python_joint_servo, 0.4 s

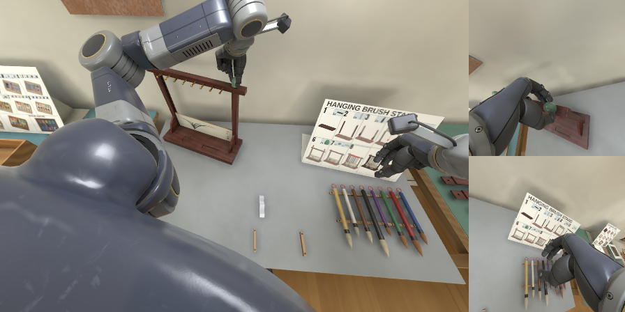R joints 49 90 -64 119 68 -98 63, 443 -160 340, -1 0 -100, 100 0 -1, 28, tips 15 25 125, 24 68 126, 6 68 126, -10 40 66, -22 39 60. L joints 53 100 -71 98 64 -109 87, 506 307 372, 1 0 -100, -63 -77 -1, 22, tips 15 -27 124, 24 -64 126, 7 -65 125, -10 -40 66, -22 -39 60. Torso joints 568. Base. Head 34 57. Camera 93 38 676, 45 30 -84, 55 -83 0
right.servo_j([0.854, 1.571, -1.124, 2.080, 1.187, -1.708, 1.106])
right.gripper.move(0.028)
right.move_thumb(0.015, 0.025, 0.125)
right.move_index(0.024, 0.068, 0.126)
right.move_middle(0.006, 0.068, 0.126)
right.move_ring(-0.010, 0.040, 0.066)
right.move_little(-0.022, 0.039, 0.060)
left.servo_j([0.931, 1.747, -1.231, 1.717, 1.116, -1.902, 1.516])
left.gripper.move(0.022)
left.move_thumb(0.015, -0.027, 0.124)
left.move_index(0.024, -0.064, 0.126)
left.move_middle(0.007, -0.065, 0.125)
left.move_ring(-0.010, -0.040, 0.066)
left.move_little(-0.022, -0.039, 0.060)
torso.move(0.568)
base.move(0.000, 0.000, 0.000)
head.move(0.585, 1.001)

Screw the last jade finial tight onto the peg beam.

right.move_little(-0.021, 0.039, 0.060)
left.servo_j([0.928, 1.746, -1.233, 1.713, 1.119, -1.903, 1.510])
left.gripper.move(0.004)
left.move_thumb(0.016, -0.039, 0.122)
left.move_index(0.023, -0.058, 0.124)
left.move_middle(0.006, -0.059, 0.124)
left.move_ring(-0.010, -0.040, 0.063)
left.move_little(-0.021, -0.039, 0.058)
